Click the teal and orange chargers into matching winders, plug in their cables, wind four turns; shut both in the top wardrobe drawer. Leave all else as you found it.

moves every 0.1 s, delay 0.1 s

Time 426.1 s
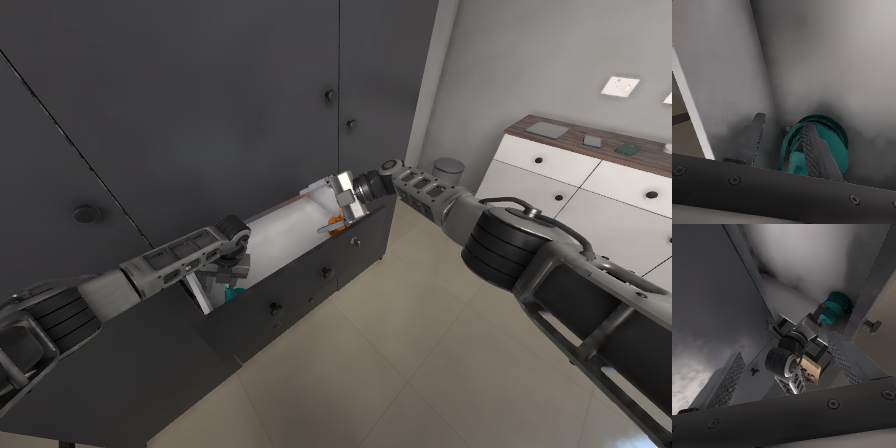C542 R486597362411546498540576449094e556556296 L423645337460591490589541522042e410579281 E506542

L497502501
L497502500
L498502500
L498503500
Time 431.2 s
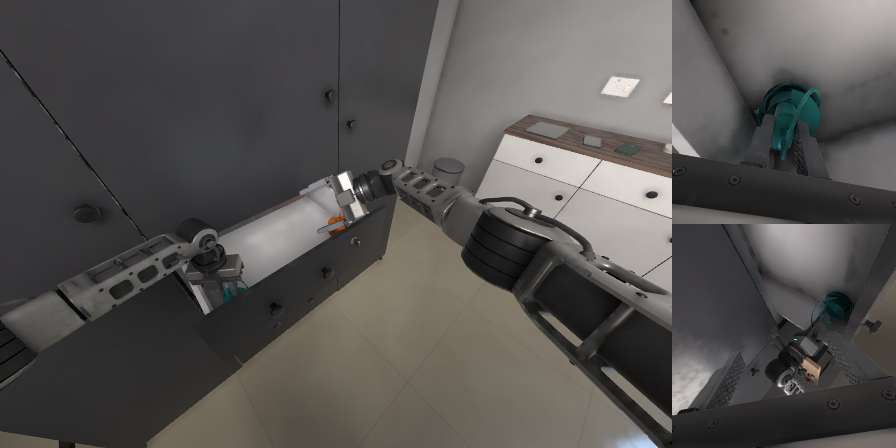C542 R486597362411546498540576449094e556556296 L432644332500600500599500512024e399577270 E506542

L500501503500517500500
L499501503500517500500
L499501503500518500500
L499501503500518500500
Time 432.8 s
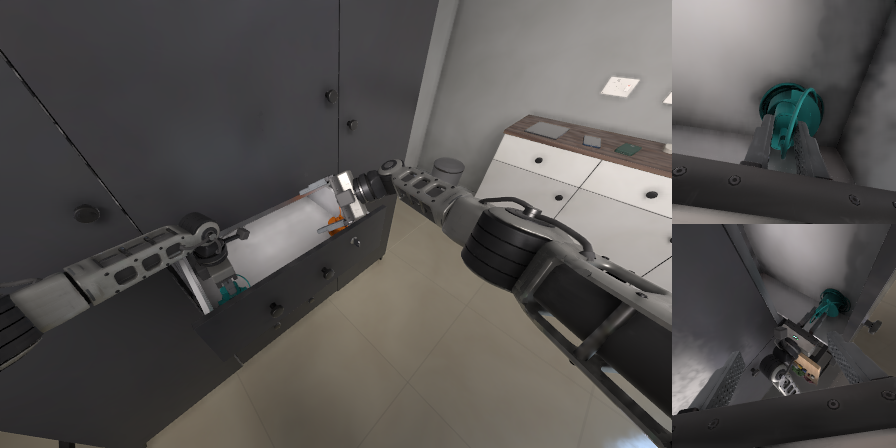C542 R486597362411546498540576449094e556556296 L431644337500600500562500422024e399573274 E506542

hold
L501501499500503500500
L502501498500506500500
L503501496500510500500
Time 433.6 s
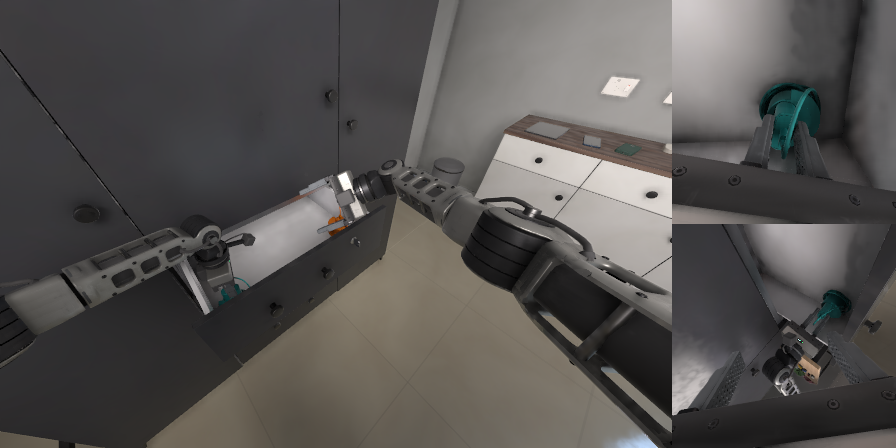C542 R486597362411546498540576449094e556556296 L433644335500600500545500411024e398573274 E506542

L501501493500512500500
L500501494500510500500
L500501496499507500500
L499501498499504500500
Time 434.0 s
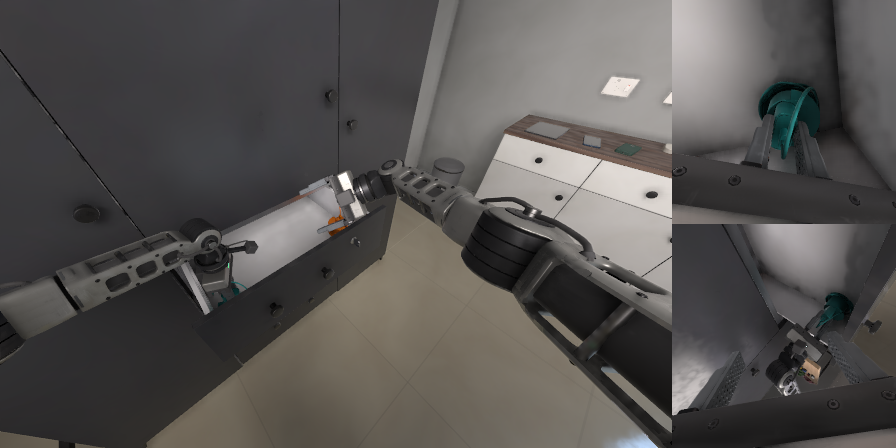C542 R486597362411546498540576449094e556556296 L434644333500600501527501404024e396572273 E506542

hold
hold
L499501499500499500500
hold
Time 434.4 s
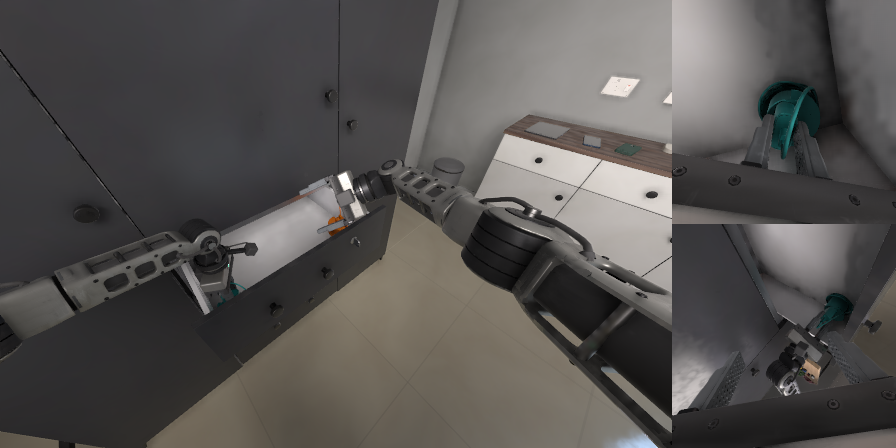C542 R486597362411546498540576449094e556556296 L434644332500600500521500402024e396572273 E506542

L498501499
L498501498
L497501498
L497501497
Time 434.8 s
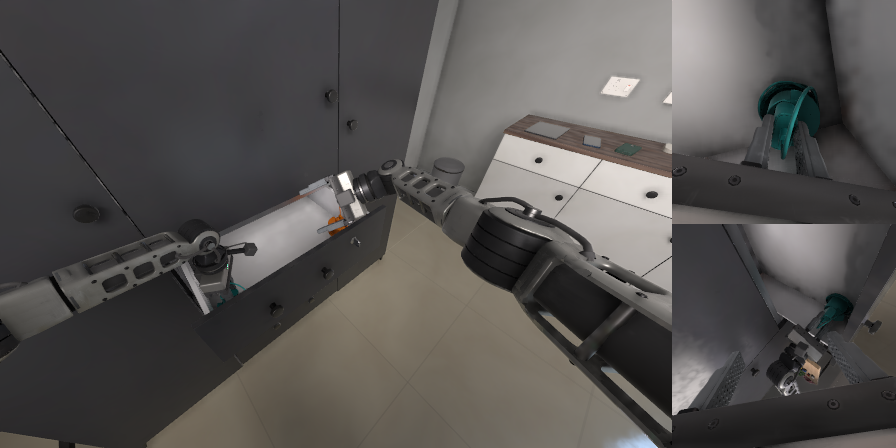C542 R486597362411546498540576449094e556556296 L434644332500600500521500402024e396572272 E506542

L496501497
hold
hold
L497502498498496501500
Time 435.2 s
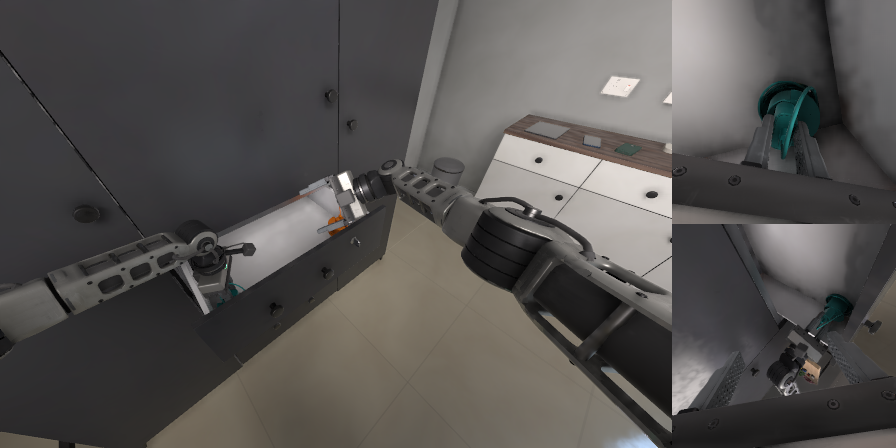C542 R486597362411546498540576449094e556556296 L433643331501600501521501402024e395571271 E506542

L497502498498491501500
L497502497499486501500
L497502497498483501500
L497502497498482501500
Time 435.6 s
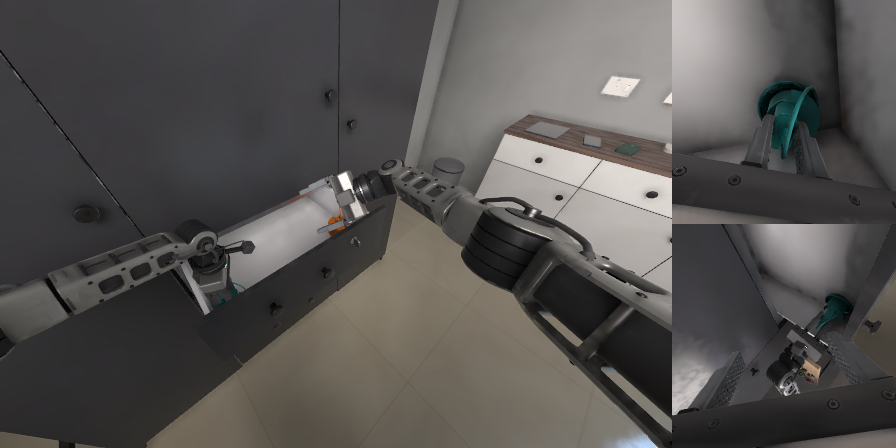C542 R486597362411546498540576449094e556556296 L433643332501600502532501405024e395572271 E506542

L497502497498481501500
L497502496498481501500
L497502497498481501500
L497502497498481501500
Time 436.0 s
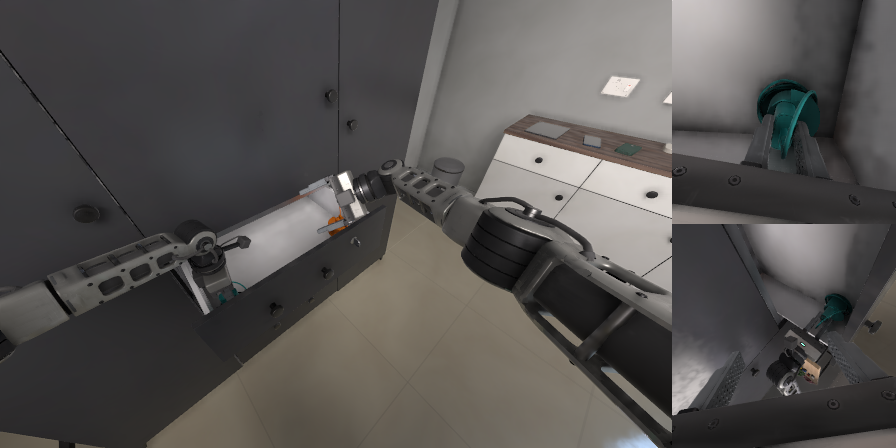C542 R486597362411546498540576449094e556556296 L433643332501600502556501417024e395572271 E506542

L497502496498481501500e502506497
L497502496498481501500
L497502496498481501500
L497502497498481501500
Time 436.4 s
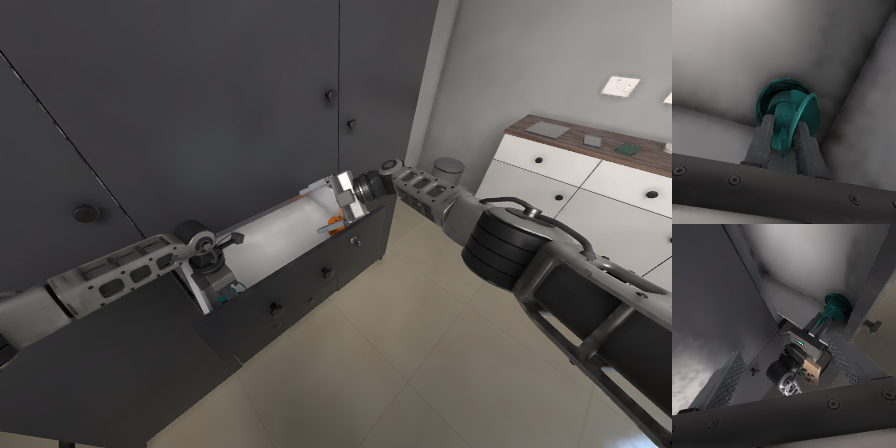C542 R486597362411546498540576449094e556556296 L432643332501600501576500435024e396574270 E506542

L497502496498481500500
L497502496498481501500
L497502496499481501500
L498502496498481501500
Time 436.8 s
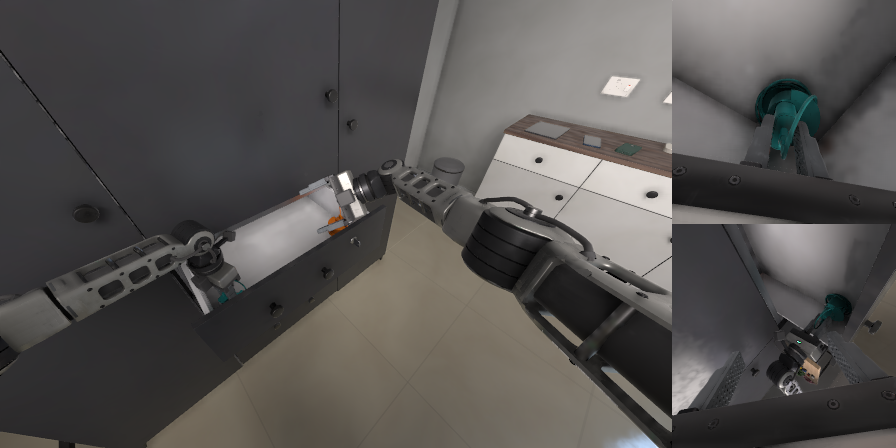C542 R486597362411546498540576449094e556556296 L432643331501600501589500454024e396575269 E506542

L497502496498481501500
L497502497498481501500
L497502496498481501500
L498502496498481501500
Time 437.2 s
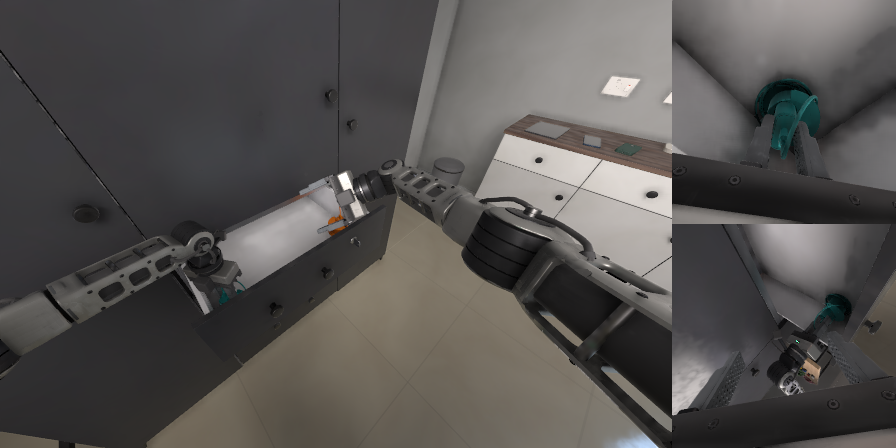C542 R486597362411546498540576449094e556556296 L431643331501600501598500479024e396576268 E506542

L498502496499481501500
L498502496499481500500
L498502496498481500500
L498502497498482501500
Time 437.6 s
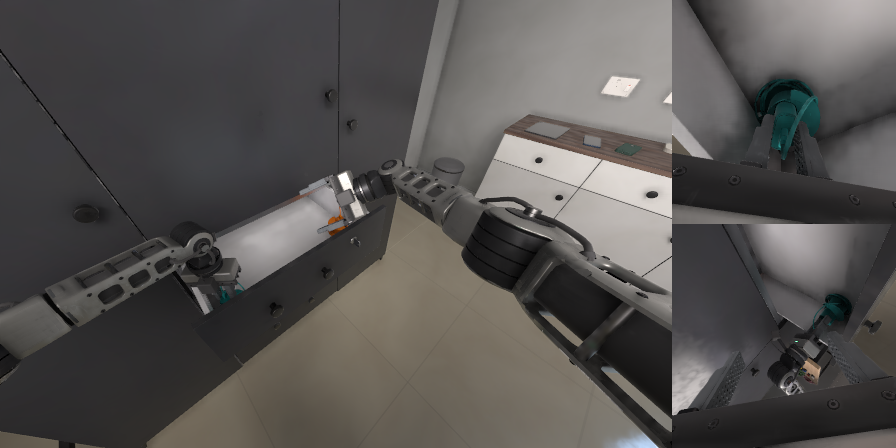C542 R486597362411546498540576449094e556556296 L431643330501600502600499509024e396577267 E506542

L498502497498483501500
L499502496499485501500
L499502497499489501500
hold
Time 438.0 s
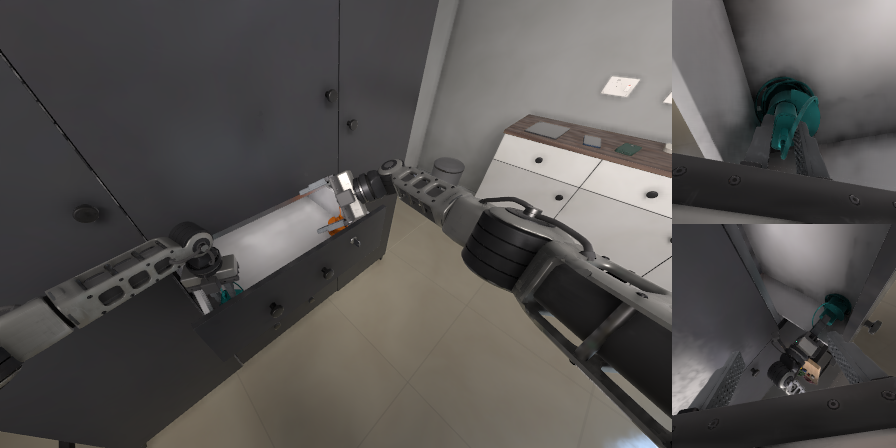C542 R486597362411546498540576449094e556556296 L431643330501600501595499533024e397578266 E506542

hold
L500502496499496500500
L501502494499493500500
L502502493499493501500
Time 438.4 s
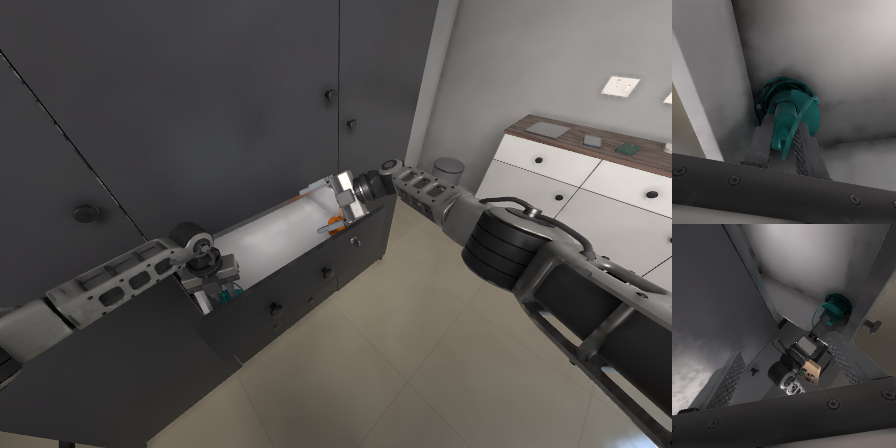C542 R486597362411546498540576449094e556556296 L431643330501600501592499538024e397578266 E506542

L502502493498493501500
L502502493498493501500
L502502493499493501500
L502501493499494500500
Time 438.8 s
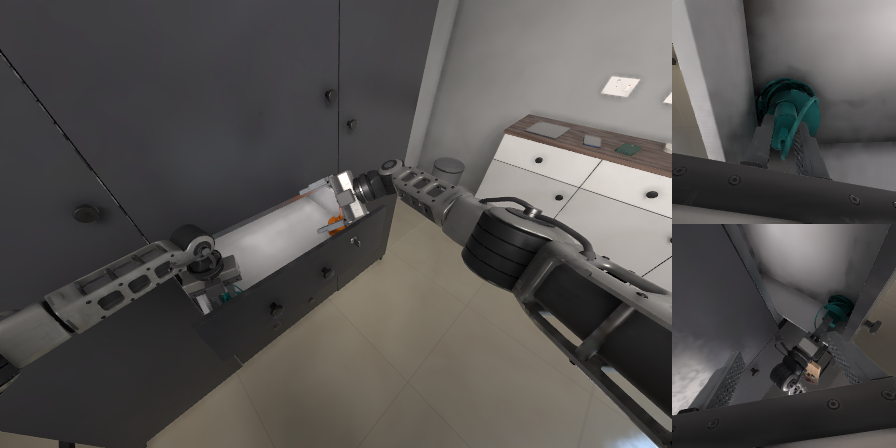C542 R486597362411546498540576449094e556556296 L433643328501600501588499547024e397578265 E506542

L502502494499495500500
L501502494499495501500
L502502493498495501500
L502502494499495501500
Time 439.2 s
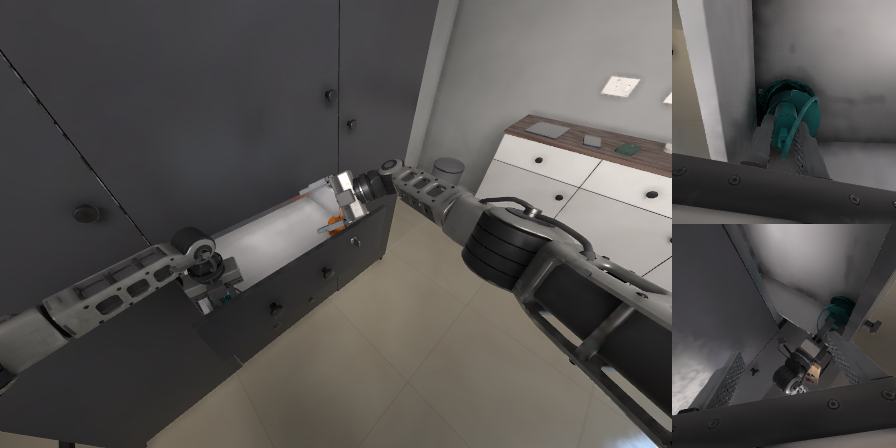C542 R486597362411546498540576449094e556556296 L434643326501600501585499553024e396579264 E506542

L501501495499496501500
L500501497500497500500
hold
hold
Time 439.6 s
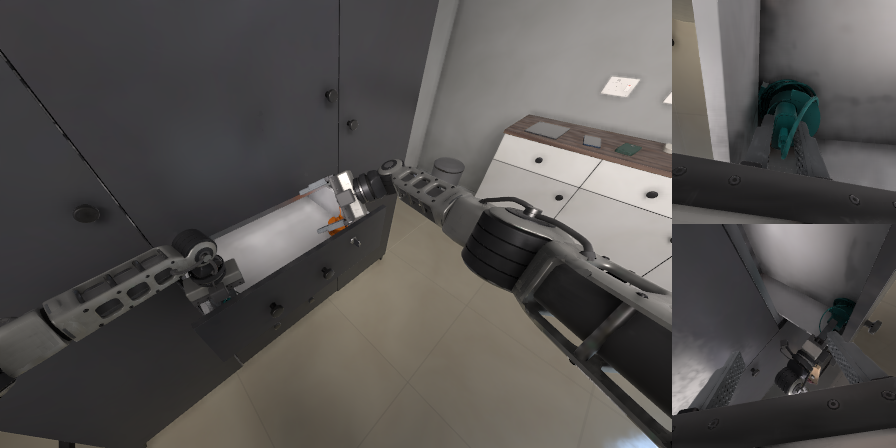C542 R486597362411546498540576449094e556556296 L435644324501600500582499557024e396579263 E506542

L499501500499503501500
L499501500499507501500
L498501502500508500500
L497501503500508500500
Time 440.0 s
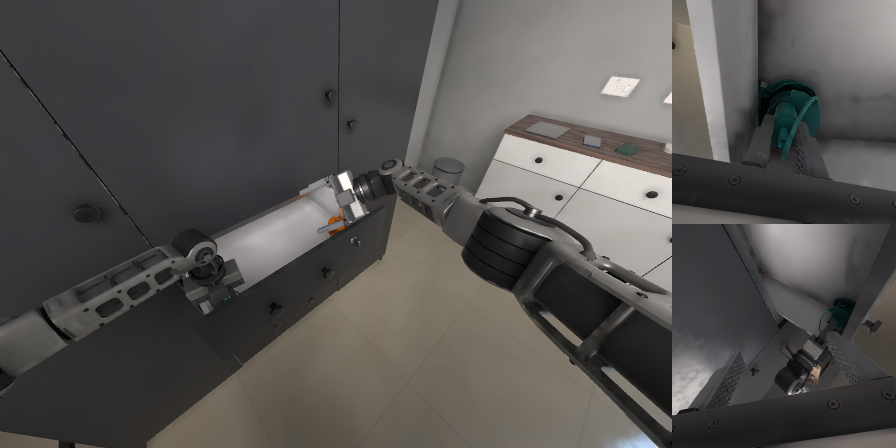C542 R486597362411546498540576449094e556556296 L435644324500600500585500553024e396579264 E506542

L496501504500508500500
L496501505500507500500
L496501505500507500500
L497501505501508500500
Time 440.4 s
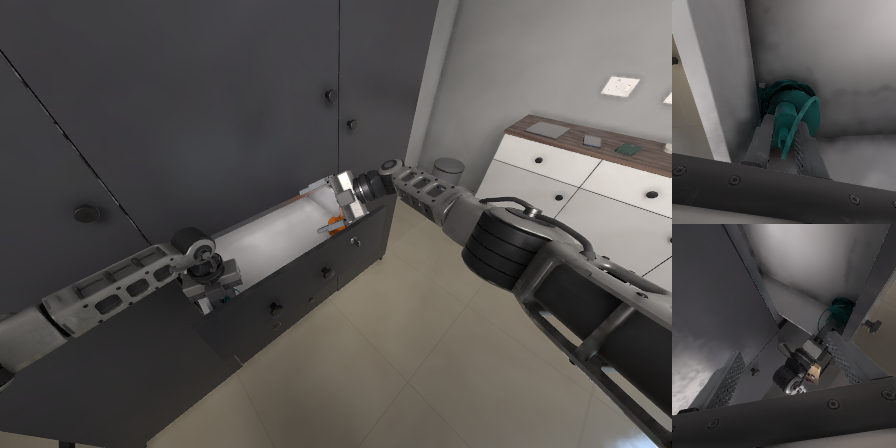C542 R486597362411546498540576449094e556556296 L433644325501600500590500543024e396578265 E506542

L497501505501508500500
L497501505500507500500
L497501504500507500500
L497501504501507500500
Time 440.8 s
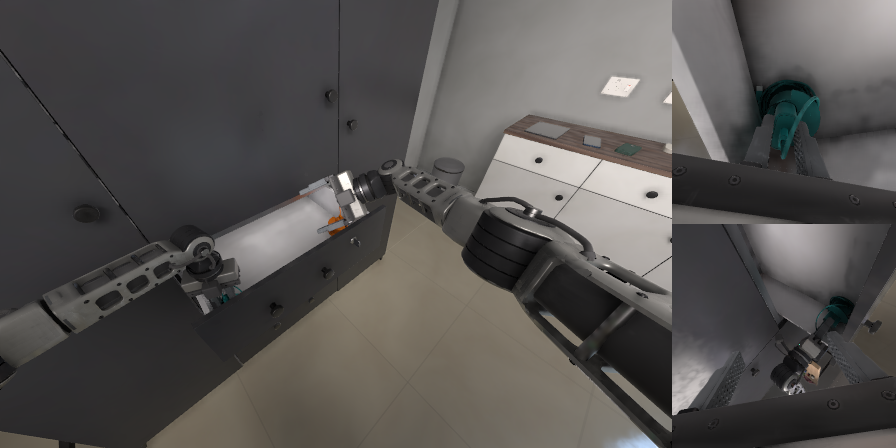C542 R486597362411546498540576449094e556556296 L432644327500600500595500532024e396577266 E506542

hold
hold
hold
L500501501500496500500
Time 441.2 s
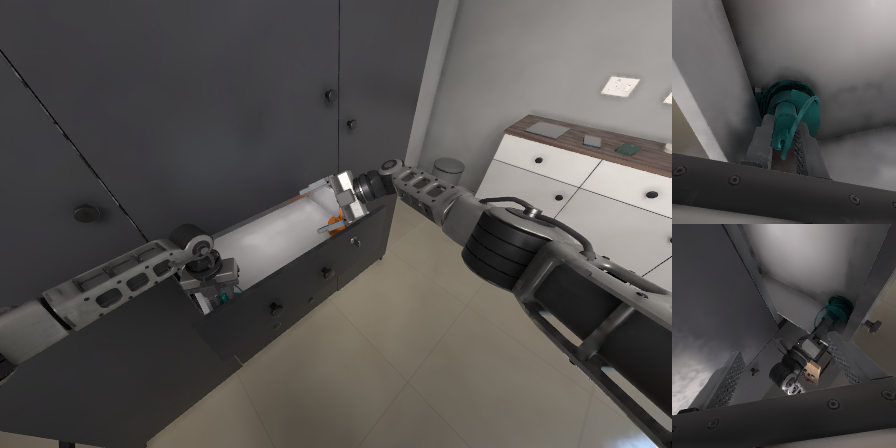C542 R486597362411546498540576449094e556556296 L431644328500600500597500526024e396577266 E506542

L500501500500491500500
L500501500500486500500
L500501499500483500500
L500501499500481500500
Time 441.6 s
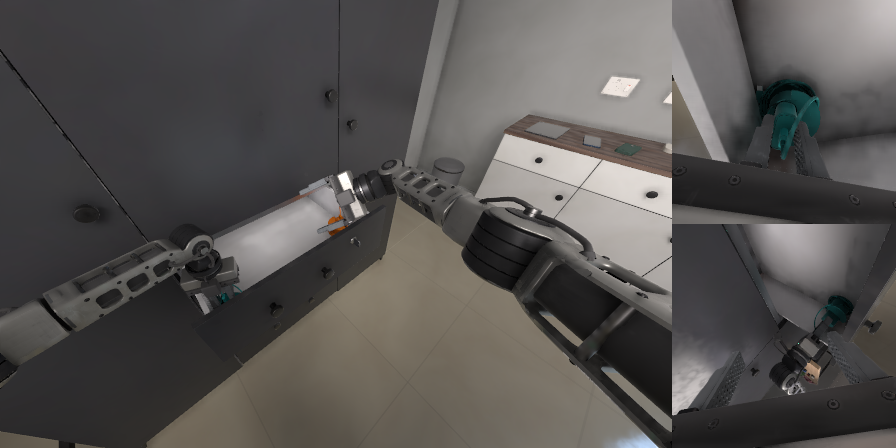C542 R486597362411546498540576449094e556556296 L431644328500600500594500534024e396578266 E506542

L500501499500481500500
L500501499500481500500
L500501498500481500500
L501501498500481500500
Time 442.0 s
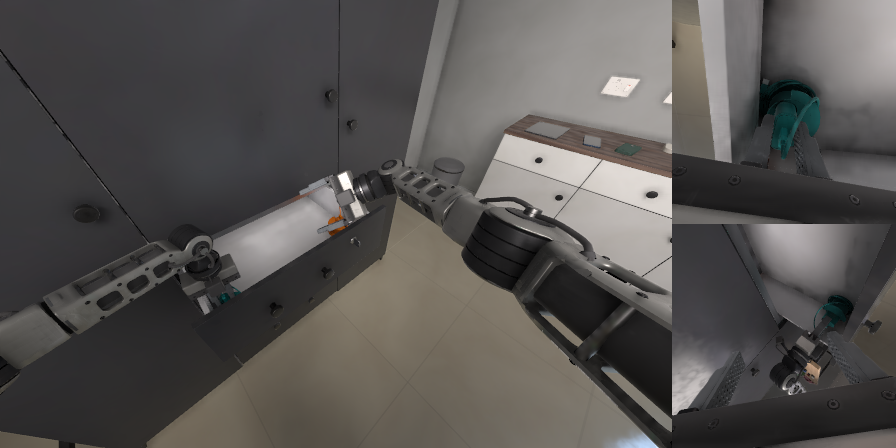C542 R486597362411546498540576449094e556556296 L431644328500600500579500561024e397579265 E506542

L501501499500481500500
L501501499500481500500
L501501499500481500500
L501501499500481500500
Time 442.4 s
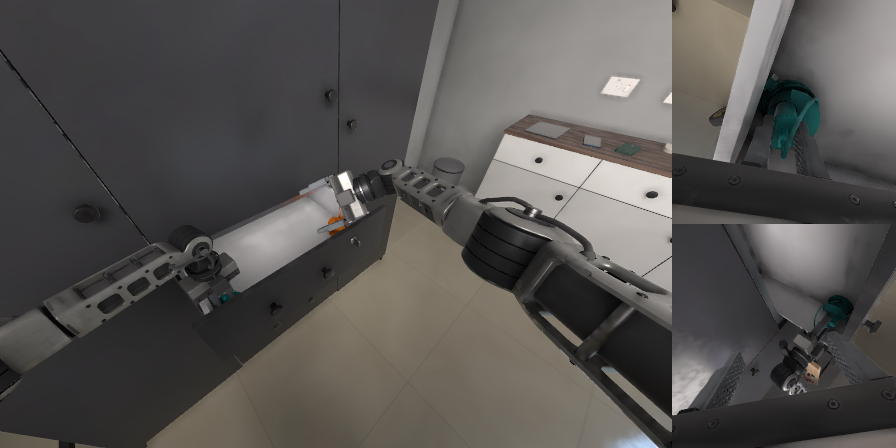C542 R486597362411546498540576449094e556556296 L432644327500600500563500578024e397580264 E506542

L501501499500481500500
L502501499500481500500
L501501499500481500500
L501501499500481500500
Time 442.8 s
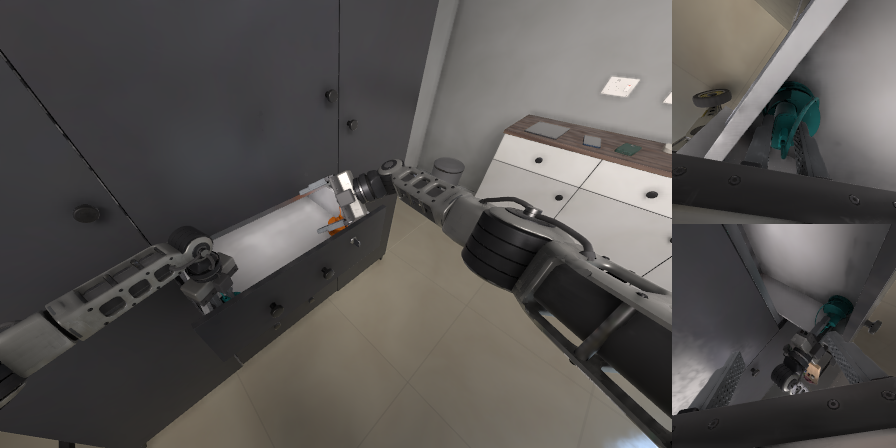C542 R486597362411546498540576449094e556556296 L432644327500600500539500592024e398582263 E506542

L501501500500481500500
L501501500500481500500
L501501499500481500500e506508497
L501501499500481500500
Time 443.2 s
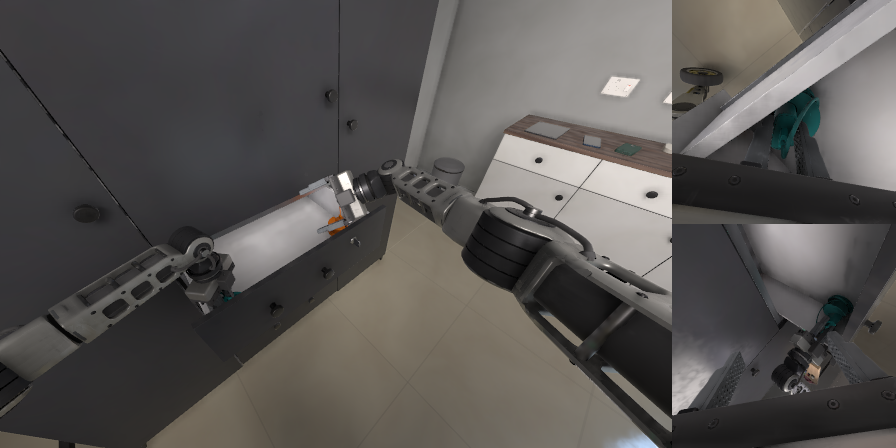C542 R486597362411546498540576449094e556556296 L432644326500600500512500599024e399583262 E506542

L501501499500482500500
L501501499499485500500
L501501500500490500500
L500501500500494500500
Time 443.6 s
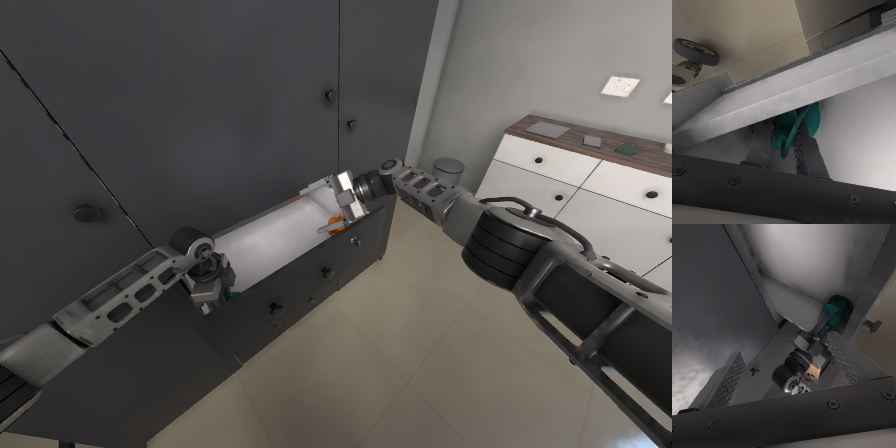C542 R486597362411546498540576449094e556556296 L433644326500600500486500599024e401586261 E506542

hold
L500501500
hold
hold
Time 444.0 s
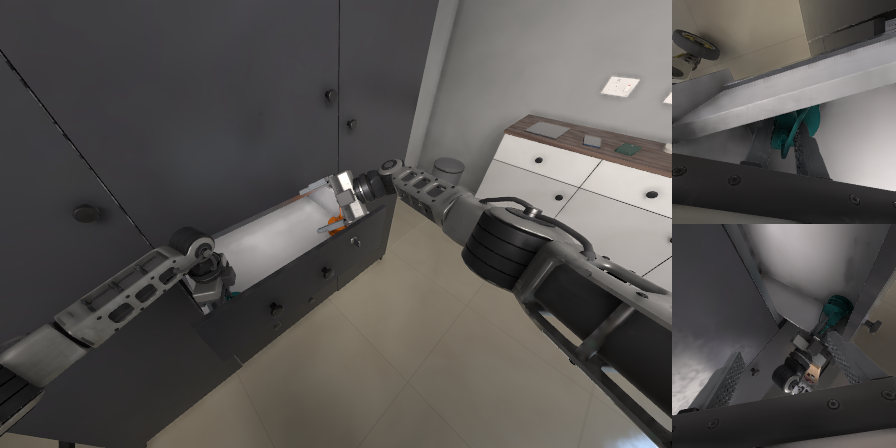C542 R486597362411546498540576449094e556556296 L433644326500600500479500598024e401586261 E506542

L500501500500497500500
L501501500500493500500
L501501500500489500500
L501501500500486500500
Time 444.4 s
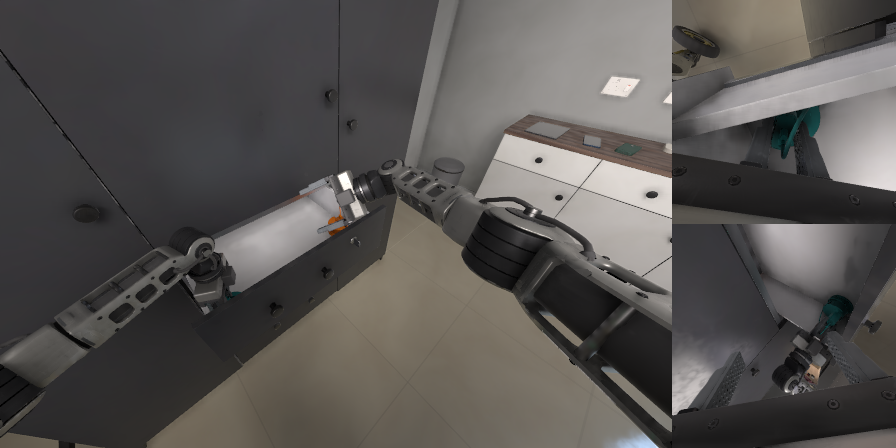C542 R486597362411546498540576449094e556556296 L433644326500600500476500597024e402587261 E506542

L501501500500484500500
L501501500499484500500
L501501500500484500500
L501501500500484500500
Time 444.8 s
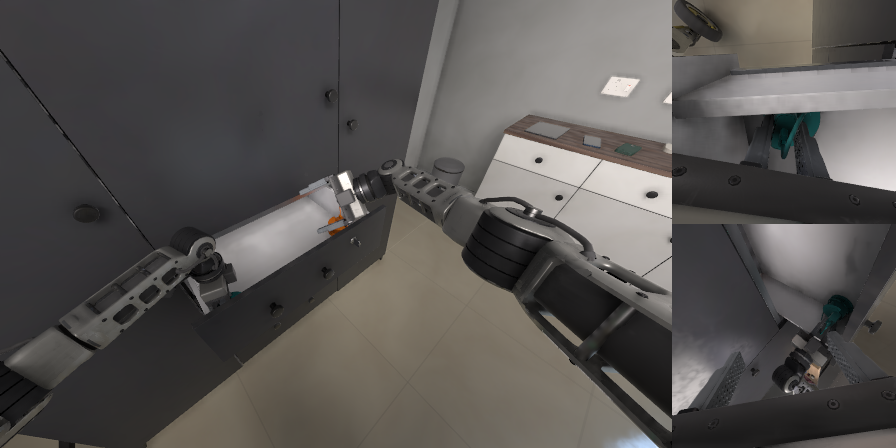C542 R486597362411546498540576449094e556556296 L434644326500600500454500589024e403588260 E506542

L501501500500484500500
L501501500500485500500
L500501500500488500500
L500501499499491500500
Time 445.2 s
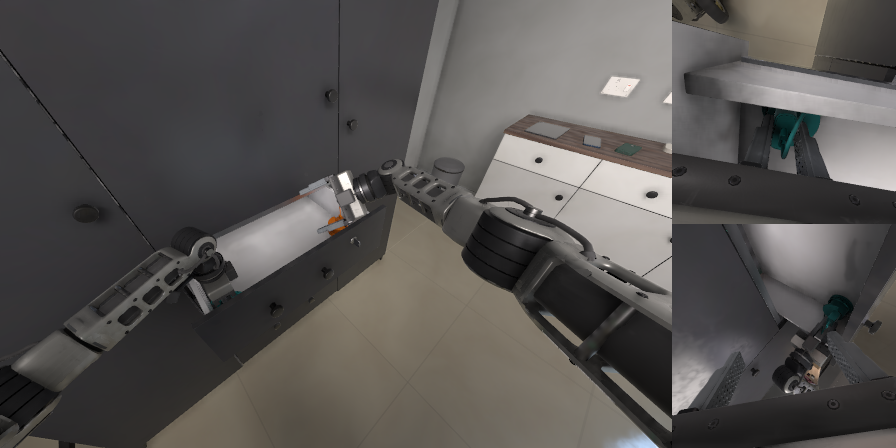C542 R486597362411546498540576449094e556556296 L434643326501600501435500576024e405590260 E506542

hold
hold
hold
L499500500500500500526
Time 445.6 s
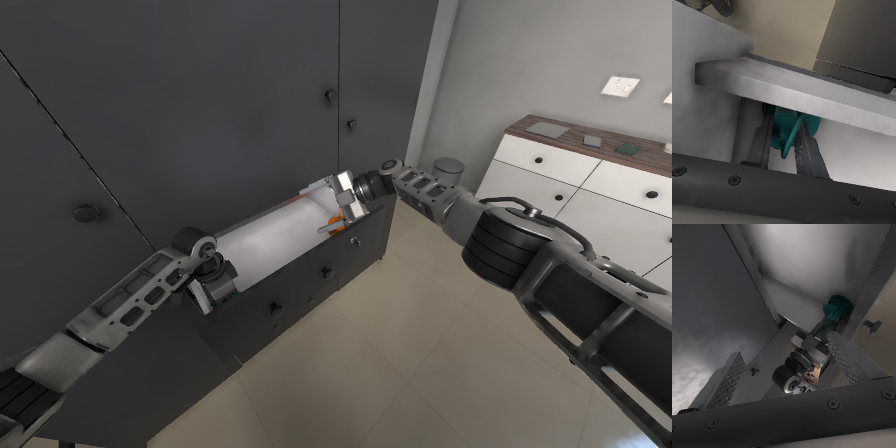C542 R486597362411546498540576449094e556556296 L434644326500600500429500571024e406591260 E506542

hold
hold
hold
L501494501
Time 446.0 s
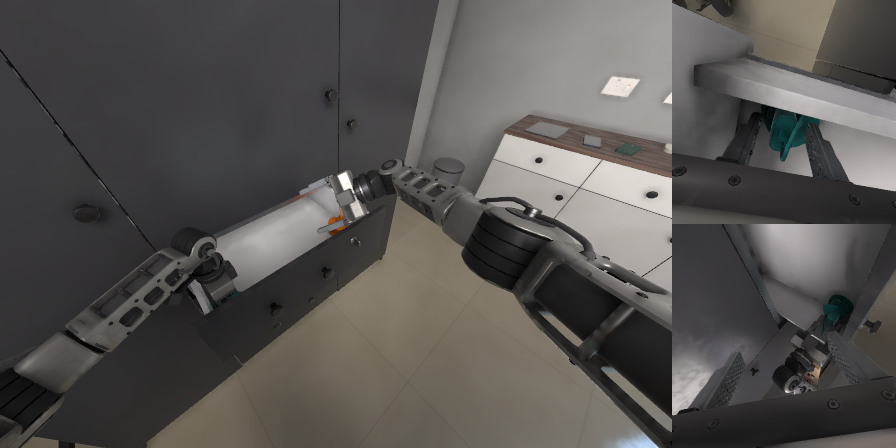C542 R486597362411546498540576449094e556556296 L434644326500600500429500571050e406590259 E506542

L501483500
L500469500
L501457501500501500500
L505458504500505500500
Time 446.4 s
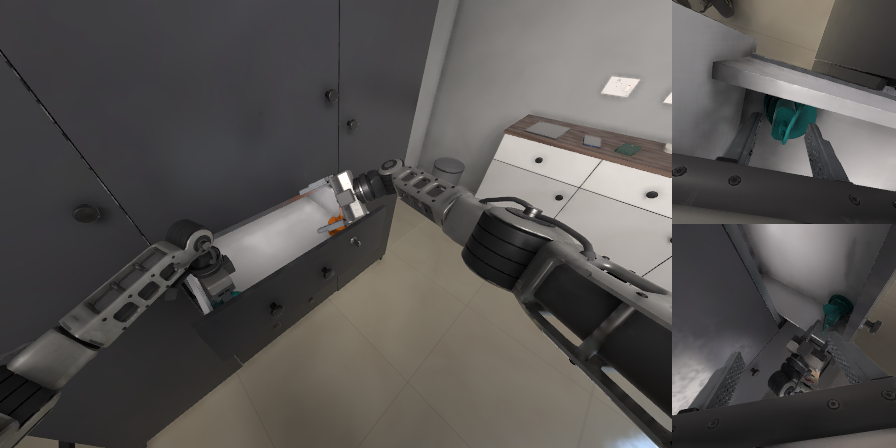C542 R486597362411546498540576449094e556556296 L434636326500600500429500571050e404589260 E506542

L511470508500511500500
L516481511499516500500
L518488512499518500500
L518490513500518500500
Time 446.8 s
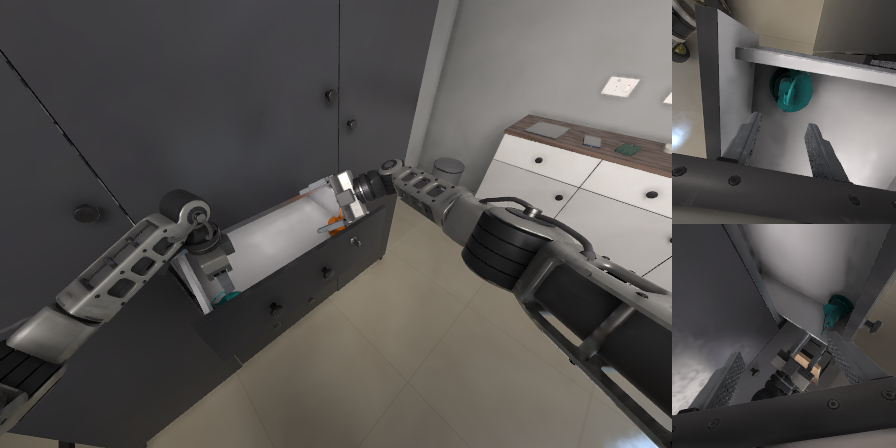C542 R486597362411546498540576449094e556556296 L438622329500600500441500580050e405585268 E506542

L518490513500518500500
L518490513500518500500e506489520
L518490512500517500500e503485520
L515491511501515500500e502486516
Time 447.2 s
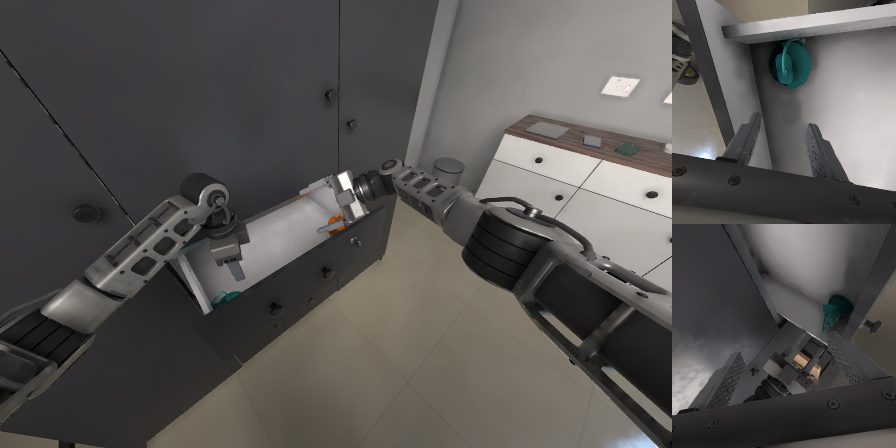C542 R486597362411546498540576449094e556556296 L446618335500600500465500594050e409582276 E506542

L512493508500512500500e503489512
L507496505500507500500e502493508
hold
hold
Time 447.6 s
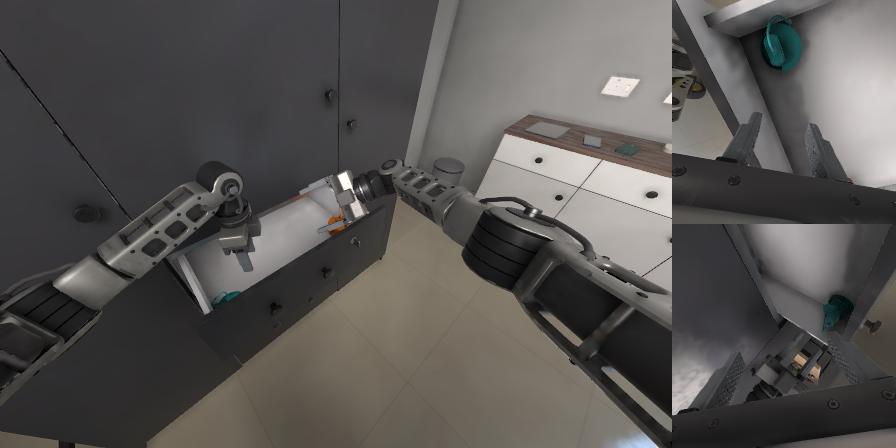C542 R486597362411546498540576449094e556556296 L451615338500600500481500598050e410577282 E506542

hold
R507499496503499497500 L501500499501504498460
R516498491506498494500 L501500498503509497460
R525497486510497491500 L501500496505515496460
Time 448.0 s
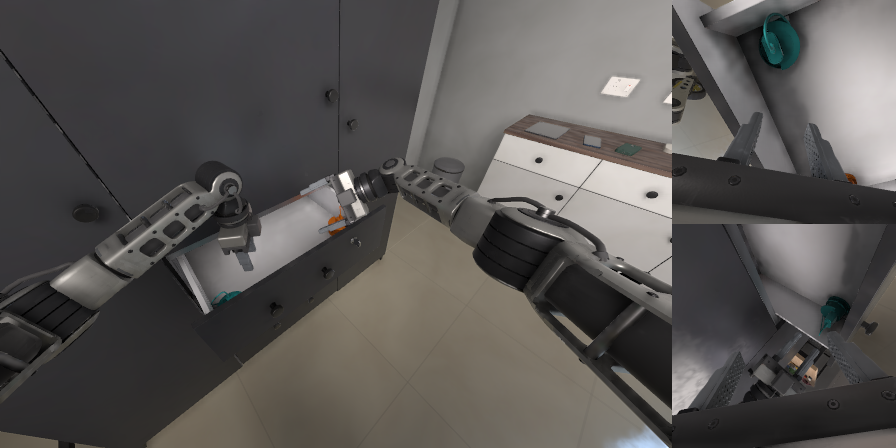C542 R488597361413549499543576452094e560556296 L452615338502600501486499599032e410577282 E506542

R529495483512496489500 L501500495506519495483
R531495480513495488500 L501500493508524493500
R531495479513495488500 L502500492509527492500
R531494480512495488500e540479487 L502499492509528492500
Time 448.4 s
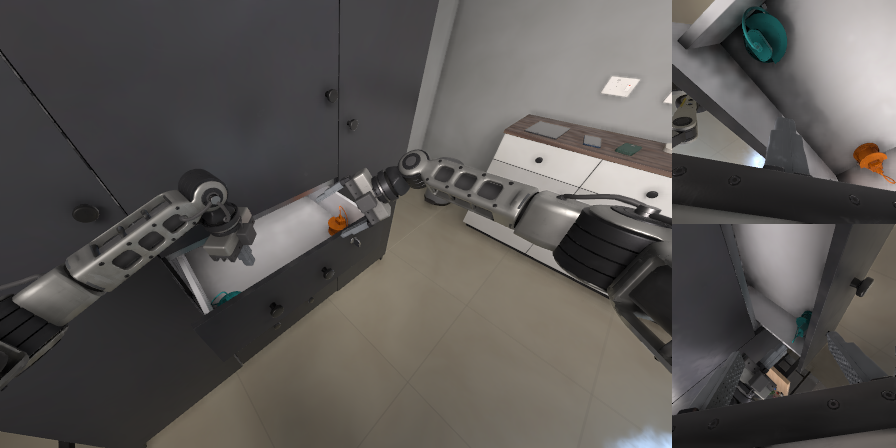C542 R500595355420560503556576467094e582553293 L452615336510599509512490599000e403577276 E506542

R531494481512495487500e535476487 L502499492509528492500
R531495481513495487500e532477486 L502499492510528492500
R531495481513495487500e530478484 L502499491510528493500
R532494481512495488500 L502499491512528494500
